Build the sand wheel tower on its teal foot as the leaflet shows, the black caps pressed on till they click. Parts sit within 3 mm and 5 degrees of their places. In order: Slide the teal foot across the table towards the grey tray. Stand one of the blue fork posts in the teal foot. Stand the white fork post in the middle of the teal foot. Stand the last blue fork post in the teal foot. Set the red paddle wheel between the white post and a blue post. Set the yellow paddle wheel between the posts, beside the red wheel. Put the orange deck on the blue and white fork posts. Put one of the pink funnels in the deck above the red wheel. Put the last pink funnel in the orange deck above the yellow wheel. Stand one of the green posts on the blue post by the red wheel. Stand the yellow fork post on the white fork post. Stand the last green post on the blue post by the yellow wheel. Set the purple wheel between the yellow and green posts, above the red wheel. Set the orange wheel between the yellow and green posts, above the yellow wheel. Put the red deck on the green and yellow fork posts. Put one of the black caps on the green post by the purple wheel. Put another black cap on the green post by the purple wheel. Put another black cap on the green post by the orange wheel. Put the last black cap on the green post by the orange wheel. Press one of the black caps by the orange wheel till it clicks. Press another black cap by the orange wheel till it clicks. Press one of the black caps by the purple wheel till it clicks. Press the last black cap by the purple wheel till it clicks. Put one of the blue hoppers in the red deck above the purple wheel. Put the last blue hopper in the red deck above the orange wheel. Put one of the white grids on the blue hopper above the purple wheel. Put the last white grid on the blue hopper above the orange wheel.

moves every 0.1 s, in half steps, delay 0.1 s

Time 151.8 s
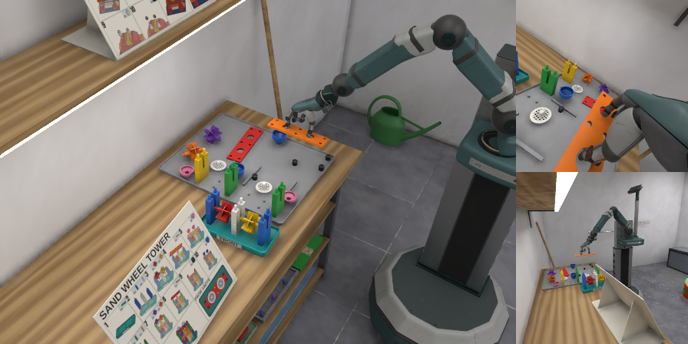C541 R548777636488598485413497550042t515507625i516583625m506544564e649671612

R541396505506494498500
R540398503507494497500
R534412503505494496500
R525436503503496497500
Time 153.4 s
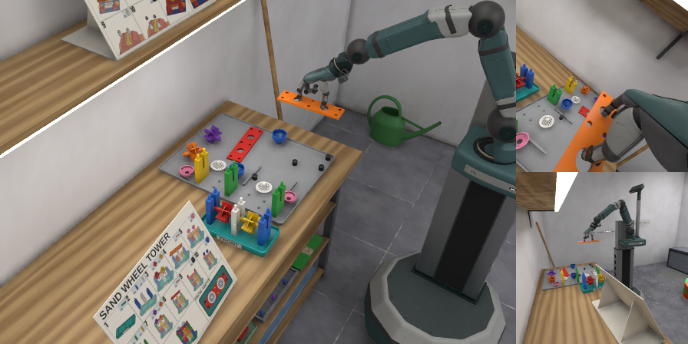C541 R552749626491599490411497545042t515507625i516583625m506545562e660659599

B559500501
B564500501
B568500501
B570500500
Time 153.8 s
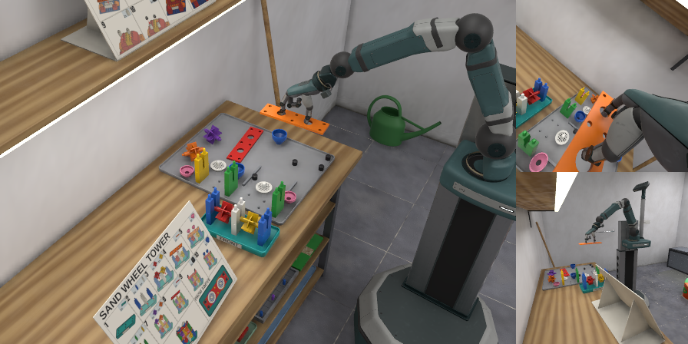C541 R534749602491599490411497545042t515507625i516583625m506545562e642659573

B570500500
B570500500
B568500500
B564500500
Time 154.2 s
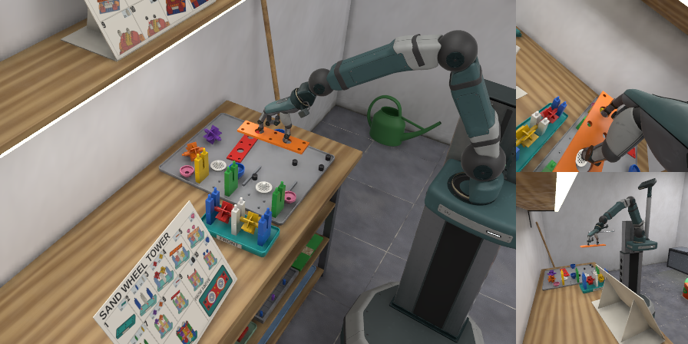C541 R519749580491599490411497545042t515507625i516583625m506545562e629659555

B559500500
B552500500
Rt502518499 B545500500
B537500500
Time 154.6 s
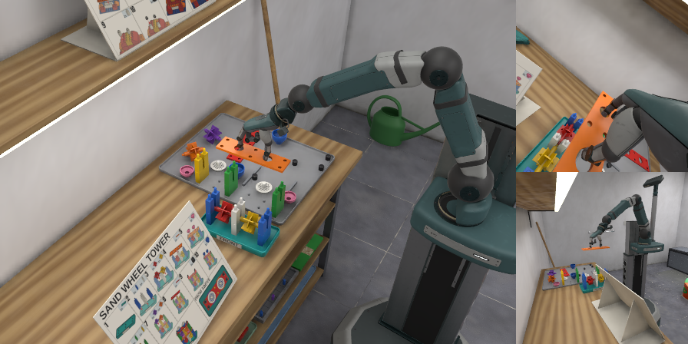C541 R505749560491599490411497545042t515507625i516583625m506545562e614659534

B528500500
B518500500
B509500500
hold
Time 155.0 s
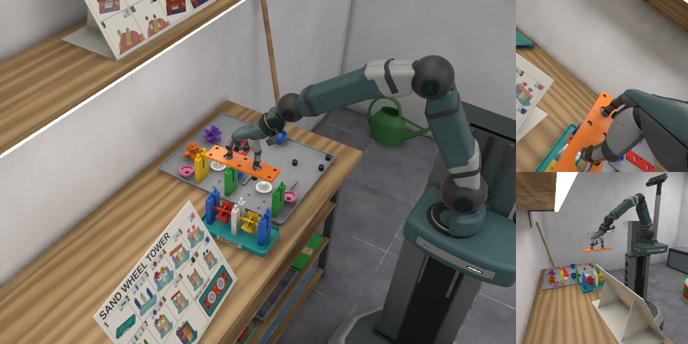C541 R499749551491599490411497545042t516507625i516583625m506545562e606659523

hold
hold
hold
R499520503500500500500
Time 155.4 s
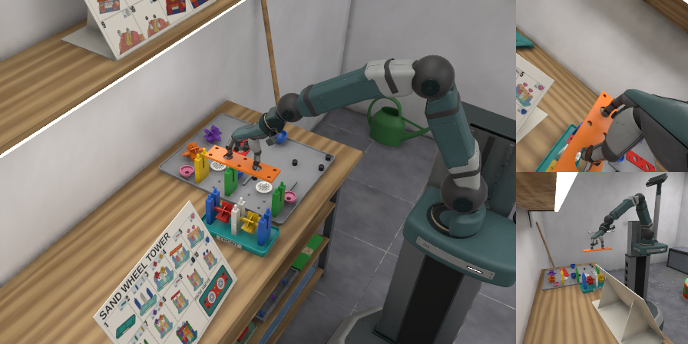C541 R499749551491599490411497545042t516507625i516583625m506545562e606659523

R497544508
R495572513499500498500
R494590516501502497500
R494602518
